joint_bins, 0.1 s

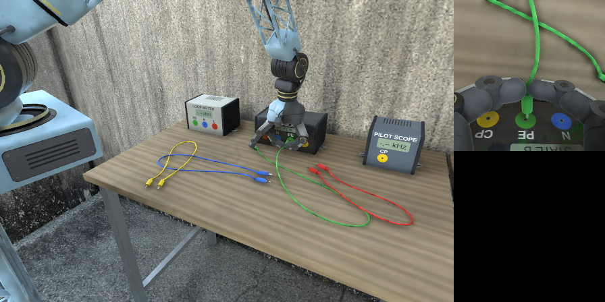R joints 24 52 14 98 -15 29 -110, 743 -152 41, 5 5 -100, -29 96 3, 1, tips 0 -16 158, 30 107 170, 0 9 161, -30 107 170. Torso joints 634. Camera 15 -661 489, 60 66 -46, 72 -69 -5

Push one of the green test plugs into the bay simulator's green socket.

127 129 128 127 128 128 128 0 128 128 128 128 128 128 128 128 128 128 128 128 128
